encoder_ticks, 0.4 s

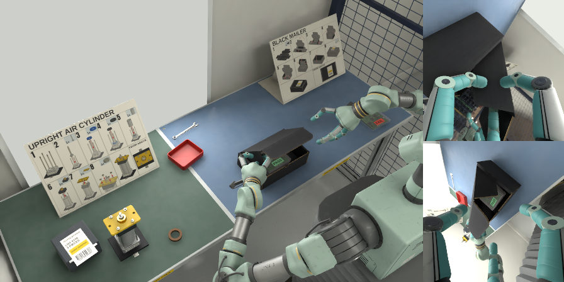R joints 73 53 -60 132 -126 85 48, 453 -121 205, 37 52 -77, -91 4 -41, 103, tips 0 -60 146, 52 30 147, -51 29 146. L joints 22 44 -35 124 -151 40 72, 528 114 122, 71 -65 -25, 70 63 34, 27, tips 0 21 133, 19 -10 133, -18 -11 133. Torso joints 331. Base. Camera -219 783 1318, 57 -35 -75, -51 -86 2
2877,2653,1360,3551,613,3010,2590,103,0,-60,146,52,30,147,-51,29,146,2300,2553,1655,3457,327,2499,2864,27,0,21,133,19,-10,133,-18,-11,133,331,0,0,2048

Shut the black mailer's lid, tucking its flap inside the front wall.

3108,2340,1182,3235,724,3332,2492,103,0,-60,146,52,30,146,-52,30,146,2297,2551,1656,3455,329,2492,2864,25,0,21,133,20,-14,135,-14,-9,129,331,0,0,2048
